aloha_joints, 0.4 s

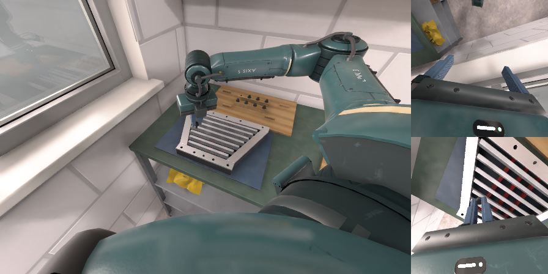R joints 95 59 -98 115 -101 82 73, 452 -258 104, 21 -6 -98, -27 -96 0, 10. L joints 134 48 -108 105 122 -98 55, 398 213 311, 0 0 -100, 0 100 0, 110. Torso joints 393. Base. Head -35 47. Camera 94 -46 471, 56 -39 -73, -57 -82 0
[2.335, 0.834, -1.880, 1.836, 2.123, -1.709, 0.960, 1.00, 1.651, 1.025, -1.704, 2.013, -1.769, 1.434, 1.281, 0.09, 0.393, 0.000, 0.000, 0.000, -0.612, 0.820]

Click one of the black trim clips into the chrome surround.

[2.337, 0.834, -1.884, 1.837, 2.124, -1.705, 0.961, 1.00, 1.628, 0.836, -1.734, 2.091, -1.811, 1.442, 1.554, 0.00, 0.394, 0.000, 0.000, 0.000, -0.611, 0.820]
